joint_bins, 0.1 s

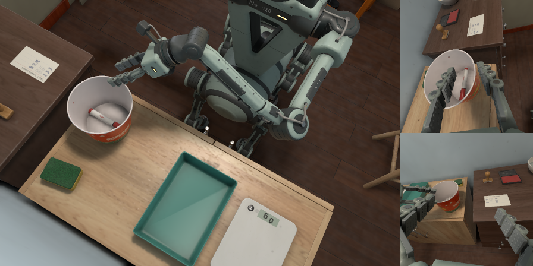R joints 12 75 59 122 94 -98 -139, 410 -430 294, 88 14 -45, -4 -93 -37, 116. L joints 86 2 -56 92 -115 76 4, 553 -243 184, 37 -70 -61, -93 -29 -24, 47. Torso joints 199. Camera 877 129 959, -34 -13 -93, -50 87 6

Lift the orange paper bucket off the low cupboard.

128 128 128 128 128 128 128 255 125 127 125 128 124 125 128 102 128
